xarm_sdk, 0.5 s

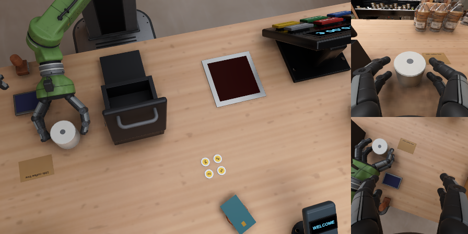R 623 -368 174, 30 11 -95, 37 -93 1, 126, tips 18 -74 147, 18 74 147, -18 74 147, -18 -74 147. L 702 -207 36, 91 -5 -42, -5 -100 0, 82, tips 18 49 147, 18 -49 147, -18 -49 147, -18 49 147. Camera 986 -45 827, -30 16 -94, 26 96 8
right.set_servo_cartesian([623.1, -367.8, 174.4, 179.4, -18.4, 21.9])
right.set_gripper_position(850)
right.move_thumb(18.4, -73.8, 146.7)
right.move_index(18.4, 73.7, 146.7)
right.move_middle(-18.4, 73.7, 146.7)
right.move_ring(-18.4, -73.6, 146.7)
left.set_servo_cartesian([702.5, -207.2, 36.1, 179.9, -65.0, -2.8])
left.set_gripper_position(552)
left.move_thumb(18.4, 49.0, 146.8)
left.move_index(18.4, -48.9, 147.0)
left.move_middle(-18.4, -48.9, 147.0)
left.move_ring(-18.4, 48.9, 147.0)

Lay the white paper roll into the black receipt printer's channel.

right.set_servo_cartesian([623.2, -367.8, 174.3, 179.4, -18.4, 22.0])
left.set_servo_cartesian([702.9, -207.8, 35.9, 179.8, -65.0, -2.8])
left.set_gripper_position(431)
left.move_thumb(18.4, 37.0, 146.8)
left.move_index(18.4, -39.0, 147.0)
left.move_middle(-18.4, -39.0, 147.0)
left.move_ring(-18.4, 38.9, 147.0)
